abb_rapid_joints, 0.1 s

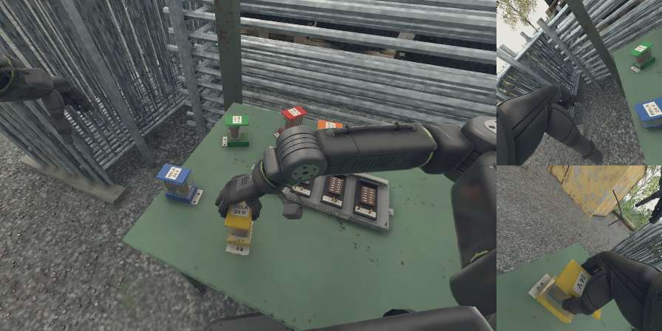R joints 82 45 -89 134 78 -53 14, 340 -16 141, -7 1 -100, 21 98 0, 45, tips 14 10 105, 17 68 105, 3 67 105, -11 67 102, -23 66 92. L joints -19 125 27 118 92 -51 52, 496 280 297, 0 0 -100, -100 0 0, 81, tips 13 10 103, 18 -89 104, 3 -90 105, -11 -90 102, -24 -88 86. Torso joints 742. Base. Camera 131 -7 558, 64 -8 -77, -12 -99 0
T_ROB_R: MoveAbsJ [81.6,45.3,-88.9,134.0,78.0,-53.5,13.6], vmax, fine, tool0;
T_ROB_R: g_MoveTo 45.0;
T_ROB_R: Set_thumb [14.4,9.9,104.7];
T_ROB_R: Set_index [16.7,67.6,105.0];
T_ROB_R: Set_middle [2.7,67.3,105.1];
T_ROB_R: Set_ring [-10.9,67.0,102.0];
T_ROB_R: Set_little [-23.5,65.8,91.7];
T_ROB_L: MoveAbsJ [-19.0,125.3,26.9,118.2,92.4,-51.4,51.9], vmax, fine, tool0;
T_ROB_L: g_MoveTo 80.6;
T_ROB_L: Set_thumb [12.6,10.3,103.3];
T_ROB_L: Set_index [17.8,-89.0,104.3];
T_ROB_L: Set_middle [3.4,-89.5,105.2];
T_ROB_L: Set_ring [-10.6,-90.1,102.1];
T_ROB_L: Set_little [-23.7,-87.9,85.7];
Set_torso [742.0];
Set_base [0.0,0.0,0.0];

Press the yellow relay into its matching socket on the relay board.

T_ROB_R: MoveAbsJ [83.1,60.2,-86.1,133.3,89.7,-53.8,0.4], vmax, fine, tool0;
T_ROB_R: g_MoveTo 30.5;
T_ROB_R: Set_thumb [15.1,45.5,94.5];
T_ROB_R: Set_index [16.7,48.4,101.0];
T_ROB_R: Set_middle [3.3,56.8,102.8];
T_ROB_R: Set_ring [-10.5,63.1,101.4];
T_ROB_R: Set_little [-22.8,65.0,92.0];
T_ROB_L: MoveAbsJ [-19.0,125.3,26.8,118.2,92.3,-51.4,51.9], vmax, fine, tool0;
